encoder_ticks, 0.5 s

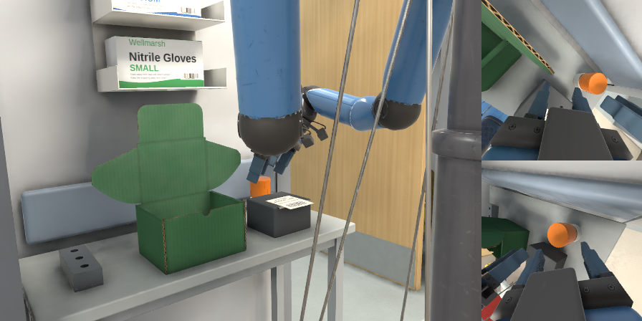R joints 10 11 90 34 -99 -31, 520 -170 133, 10 55 -83, 47 -76 -45, 73. L joints -46 6 99 -21 -88 78, 455 -55 136, 45 5 -89, 52 -83 21, 45. Torso joints 781. Base. Camera -328 538 333, 81 -56 -16, -57 -82 -3
2167,2173,3069,2440,922,1697,73,1525,2121,3170,1806,1046,2935,45,781,0,0,2048

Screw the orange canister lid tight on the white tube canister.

2233,2206,2945,2553,907,1994,79,1577,2318,2949,1916,945,3251,72,781,0,0,2048
